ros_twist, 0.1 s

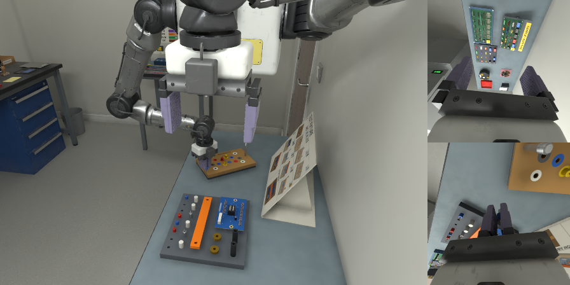R -16 -100 99, 0 0 -100, -80 60 0, 10. L 609 90 607, 0 0 -100, 0 100 0, 94. Base. Camera 948 179 779, -84 -21 -50, -24 97 0

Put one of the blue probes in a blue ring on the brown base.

right_twist: {linear: {x: -0.176, y: 0.078, z: -0.002}, angular: {x: 0.00, y: 0.00, z: -0.70}}
right_gripper: {position: 0.007}
left_twist: {linear: {x: 0.000, y: 0.000, z: 0.000}, angular: {x: 0.00, y: 0.00, z: 0.00}}
left_gripper: {position: 0.094}
cmd_vel: {linear: {x: 0.000, y: 0.000}, angular: {z: 0.00}}
